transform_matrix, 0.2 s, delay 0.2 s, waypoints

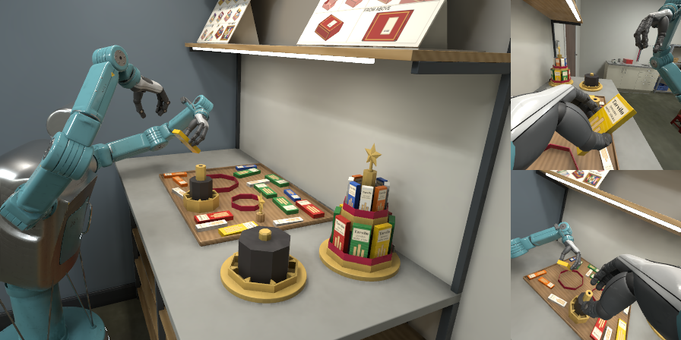R 484 -62 361, -6 37 -93, 83 53 16, 35, tips 15 22 124, 21 71 125, 4 71 125. L 571 172 211, -53 -53 -67, -64 76 -10, 40, tips 16 -18 124, 21 -73 126, 4 -73 125. Base. Camera 726 -1229 568, 7 94 -32, 100 -7 3
right matrix: -0.554 0.830 -0.059 0.484 0.762 0.535 0.366 -0.062 0.335 0.158 -0.929 0.361; gripper: 0.035; thumb: 0.015 0.022 0.124; index: 0.021 0.071 0.125; middle: 0.004 0.071 0.125
left matrix: -0.558 -0.640 -0.529 0.571 -0.375 0.763 -0.527 0.172 0.740 -0.096 -0.665 0.211; gripper: 0.040; thumb: 0.016 -0.018 0.124; index: 0.021 -0.073 0.126; middle: 0.004 -0.073 0.125
base: 0.000 0.000 0.000

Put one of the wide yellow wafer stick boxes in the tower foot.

right matrix: -0.689 0.721 -0.076 0.491 0.613 0.635 0.471 0.018 0.388 0.278 -0.879 0.373; gripper: 0.034; index: 0.021 0.071 0.126
left matrix: -0.338 -0.698 -0.632 0.539 -0.286 0.716 -0.638 0.110 0.897 -0.035 -0.441 0.260; gripper: 0.026; thumb: 0.016 -0.028 0.123; index: 0.021 -0.066 0.124; middle: 0.004 -0.069 0.124
